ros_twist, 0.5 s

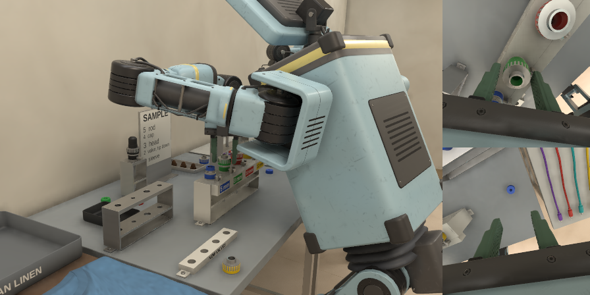R 423 -310 244, 0 0 -100, 0 -100 0, 44. L 330 92 156, 0 0 -100, -87 -49 0, 47. Base. Camera -419 1001 501, 62 -74 -26, -76 -65 2

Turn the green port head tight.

right_twist: {linear: {x: 0.000, y: 0.000, z: 0.000}, angular: {x: 0.00, y: 0.00, z: 0.00}}
right_gripper: {position: 0.044}
left_twist: {linear: {x: 0.000, y: 0.000, z: 0.000}, angular: {x: 0.02, y: -0.01, z: 2.06}}
left_gripper: {position: 0.047}
cmd_vel: {linear: {x: 0.000, y: 0.000}, angular: {z: 0.000}}
